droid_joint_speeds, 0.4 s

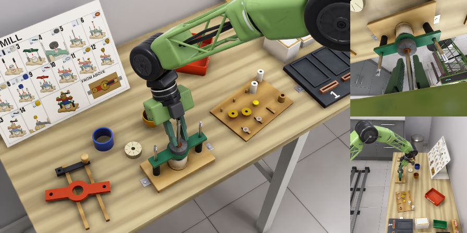R joints -4 51 83 15 71 24, 889 116 119, -41 21 -89, -46 -89 0, 22. Torso joints 664. Base. Camera 576 704 1099, 30 -53 -79, -87 -50 1

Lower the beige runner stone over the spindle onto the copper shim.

[0.00, -0.15, -0.07, -0.02, 0.21, 0.06, 0.79, 0.000, 0.000, 0.000, 0.000]
